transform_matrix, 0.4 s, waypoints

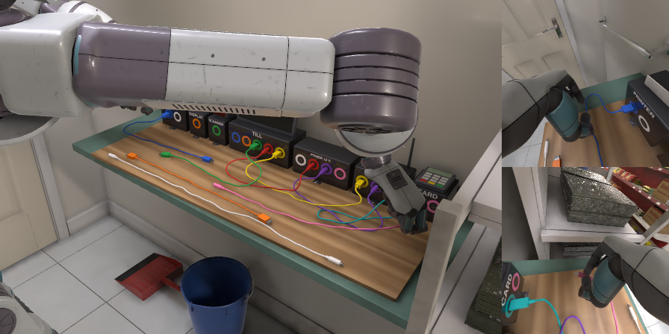R 639 -580 80, 24 -5 -97, -49 -87 -7, 0, tips 25 43 133, 28 67 135, 9 56 78. L 631 353 111, 27 5 -96, 12 -99 -2, 13, tips 24 -35 133, 26 -82 135, 9 -54 93. Base. Camera -223 -839 730, 66 55 -51, 64 -77 0
right matrix: 0.839 -0.488 0.242 0.639 -0.490 -0.870 -0.053 -0.580 0.237 -0.074 -0.969 0.080; gripper: 0.000; thumb: 0.025 0.043 0.133; index: 0.028 0.067 0.135; middle: 0.009 0.056 0.078
left matrix: 0.954 0.123 0.274 0.631 0.114 -0.992 0.050 0.353 0.278 -0.017 -0.960 0.111; gripper: 0.013; thumb: 0.024 -0.035 0.133; index: 0.026 -0.082 0.135; middle: 0.009 -0.054 0.093
base: 0.000 0.000 0.000

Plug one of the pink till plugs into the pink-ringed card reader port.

right matrix: 0.949 -0.201 0.243 0.673 -0.235 -0.965 0.120 -0.592 0.210 -0.171 -0.963 0.072; thumb: 0.027 0.063 0.122; index: 0.032 0.048 0.123
left matrix: 0.954 0.123 0.273 0.630 0.114 -0.992 0.051 0.353 0.277 -0.017 -0.961 0.111; thumb: 0.024 -0.034 0.133; index: 0.026 -0.082 0.136
